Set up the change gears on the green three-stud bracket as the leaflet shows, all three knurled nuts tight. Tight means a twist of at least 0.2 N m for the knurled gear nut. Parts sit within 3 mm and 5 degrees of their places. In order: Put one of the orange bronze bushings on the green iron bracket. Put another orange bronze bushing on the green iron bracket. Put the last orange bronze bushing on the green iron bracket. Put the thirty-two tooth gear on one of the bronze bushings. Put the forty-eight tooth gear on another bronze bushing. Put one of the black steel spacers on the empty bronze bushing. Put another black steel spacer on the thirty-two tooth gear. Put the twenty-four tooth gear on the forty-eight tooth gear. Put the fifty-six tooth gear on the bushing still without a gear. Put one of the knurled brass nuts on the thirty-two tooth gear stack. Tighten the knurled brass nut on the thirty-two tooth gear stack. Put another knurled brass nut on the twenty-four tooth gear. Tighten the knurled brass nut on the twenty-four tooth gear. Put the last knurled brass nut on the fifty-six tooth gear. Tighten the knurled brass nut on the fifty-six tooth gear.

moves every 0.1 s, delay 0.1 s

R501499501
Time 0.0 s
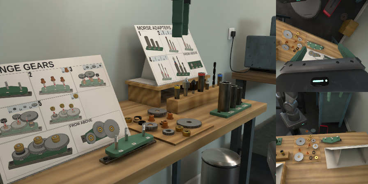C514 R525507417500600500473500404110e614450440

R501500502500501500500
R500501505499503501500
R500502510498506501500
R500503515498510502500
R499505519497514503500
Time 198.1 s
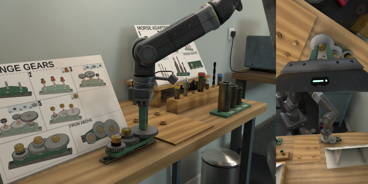C514 R505578459500600500472500404027e579464447

R502499501500555500500
R502499501500555500500
R502499501499555500500
R502499501499555500500
R502499501500555500500
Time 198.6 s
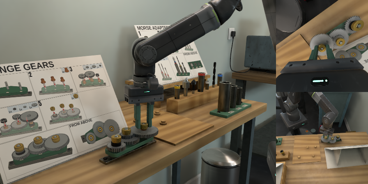C514 R505578460500600500403500475027e579464448

R502499501500555500500
R501499501500555500500
R501499501500555500500
R501499501500555500500
R501499501500551500510
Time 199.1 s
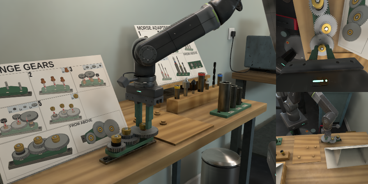C514 R505578459500600500430500571027e579464448

R501499501500532500506
R501499501500511500500
hold
hold
hold
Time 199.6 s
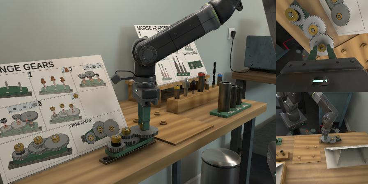C514 R505578460500600500472500596033e579464448

hold
hold
R501500500500477500500
R501500500500454500500
R501499500500446500500
R501499500500446500500
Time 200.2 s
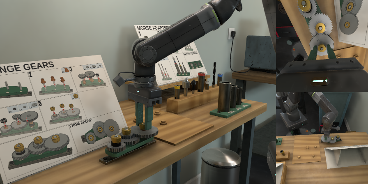C514 R505578460500600500433500574033e579464448

R501499500500446500500
R501499500500446500500
R501499500500446500500
R501499501500446500500
R501499501500445500500
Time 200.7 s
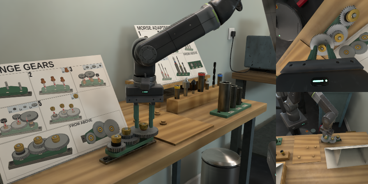C514 R505578460500600500402500480033e579464447

R501499500500445500500
R501500500500446500500
R501500500500446500500
R501499500500446500500
R501499500500446500500
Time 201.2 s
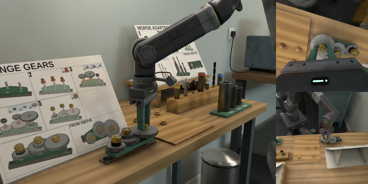C514 R505578460500600500468500405033e579464448

R501499500500446500500
R501499501500446500500
R501499501500446500500
R501500500500446500500
R501500500500445501500
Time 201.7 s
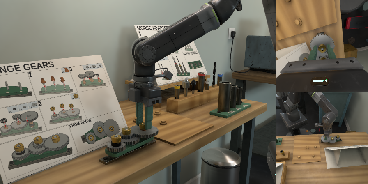C514 R505578460500600500565500424033e579464448

R501499500500445501500
R501499500500446500500
R501499500500446500500
R501499500500446500500
R501499501501446501500
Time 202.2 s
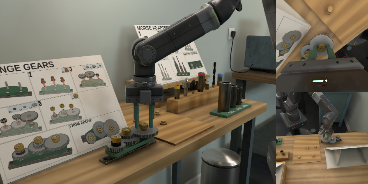C514 R505578460500600500598500518033e579464448

R501500500500446501500
R501499500500446500500
R501499501500446500500
R501499500500449500500
R501499500500468500500
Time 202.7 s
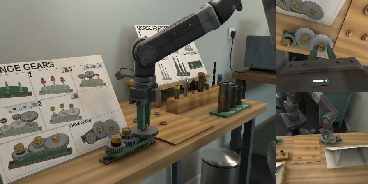C514 R505578460500600500535500594033e579464448

hold
hold
R501500500500500500481
hold
hold
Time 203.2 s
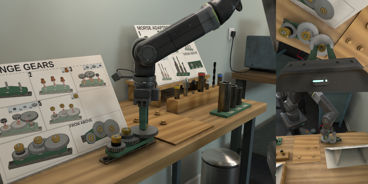C514 R505578460500600500517500599030e579464448

hold
R501499501500504501500
R501499501500523500500
R501499501500544500500
R501499501500553500500
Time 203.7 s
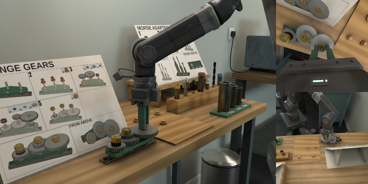C514 R505578459500600500540500592027e579464448

R501499501500555500500
R501499502500555500500
R501499502500555500500
R501499502500555500500
R501499502500555500500
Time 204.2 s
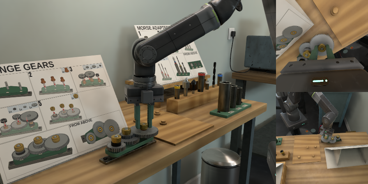C514 R505579459500600500599500512027e579464448

R502499502500555500500
R502499502500555500500
R502499502500555500500
R502499502500555499500
R502499502500555499500
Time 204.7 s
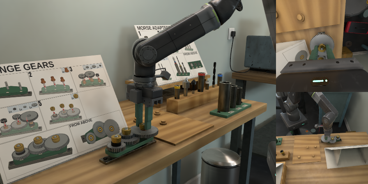C514 R505579459499600500561500420027e579464448

R502499502500555500500
R502499502500555500500
R502499501500555499500
R502499501500555499500
R502499501500554500500
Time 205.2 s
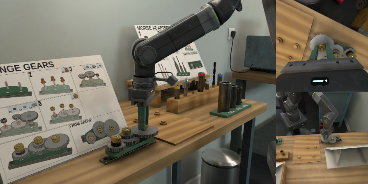C514 R505579459500600500462500408027e579464447

R502499501500554500500
R502499501500555500500
R502499501500555500500
R502499501500555500500
R502499501500555500500
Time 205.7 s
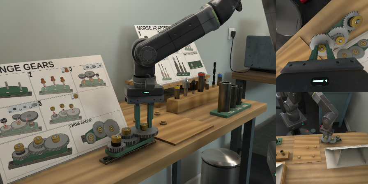C514 R505579460500600500401500486027e578464447

R502499501500555500500
R501499501500555500500
R501499501500555500500
R501499501500555501500
R501499501500551501510
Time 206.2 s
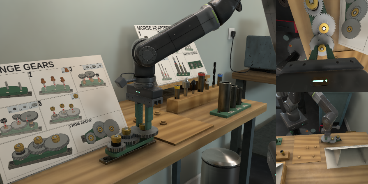C514 R505579459500600500438500578027e578464447

R501499501500531500506
R501499501500511500500
hold
hold
hold
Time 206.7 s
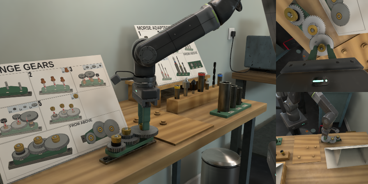C514 R505579460500600500473500596033e578464448

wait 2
R501499500500477500500
R501499500500454500500
R501499500500446500500
R501499500500445500500
R501500500500446500500
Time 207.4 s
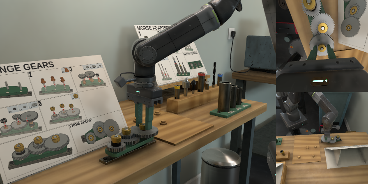C514 R505579460500600500426500567033e578464448

R501500500500446500500
R501499500500446500500
R501499501500446500500
R501499501500445500500
R501499500500445500500
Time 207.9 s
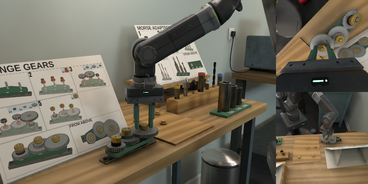C514 R505579460500600500405500470033e578464447

R501499500500446500500
R501500500500446500500
R501500500500446500500
R501499500500446500500
R501499500500446500500
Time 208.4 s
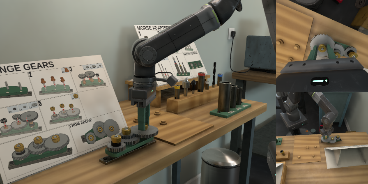C514 R505579460500600500478500402033e578464448

R501499500500446500500
R501499500500445500500
R501499501500445500500
R501499501500446501500
R501500500500446501500
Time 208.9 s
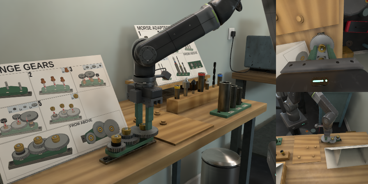C514 R505579460500600500573500432033e578464448

R501499500500446500500
R501499500501446500500
R500499500501446500500
R501499500500445500500
R501500500500445500500
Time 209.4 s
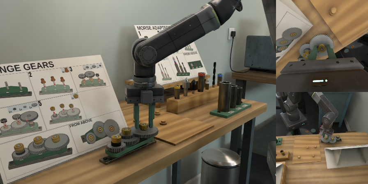C514 R505579460500600500596500528033e578464447

R501500500500446500500
R501499500500446500500
R501499501500450500500
R501499501500469501500
R501499500499489500500
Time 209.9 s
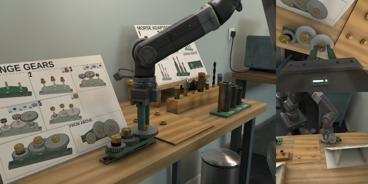C514 R505579460500600500526500597033e578464447

R501499500
R500500500500500500481
hold
R501499500
hold
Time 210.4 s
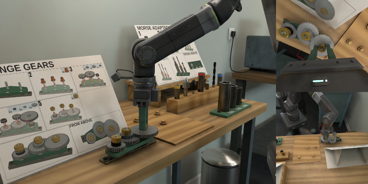C514 R505579459500600500516500599027e578464447

R502499501500504500500
R501499501500524500500
R501499501500544500500
R501499501500553500500
R501499501500554500500
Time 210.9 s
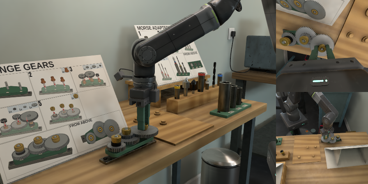C514 R505579459500600500549500587027e578464448

R501499500500554500500
R501499500500554500500
R501499500500554500500
R501499500500555500500
R501499501500555500500
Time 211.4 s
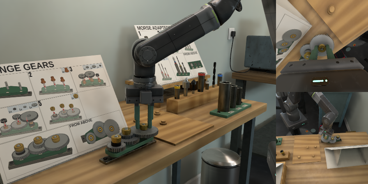C514 R505579459500600500600500502027e578464448

R501499501500554500500
R501499501500554500500
R501499500500554500500
R501499500500554500500
R501499501500555500500
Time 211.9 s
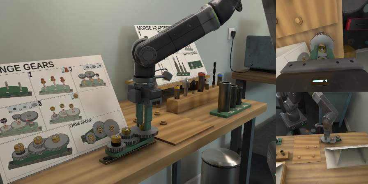C514 R505579459500600500552500415027e578464447

R501499501500555500500
R501499501500554500500
R501499501500554500500
R501499501500554500500
R501499501500554500500
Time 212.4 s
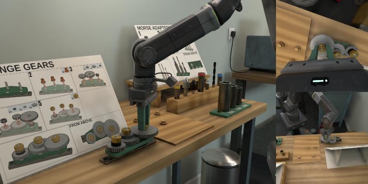C514 R505579459500600500453500412027e578464447

R501499501500555500500
R501499501500555501500
R501499501500554501500
R501499501500554500500
R501499501500555500500
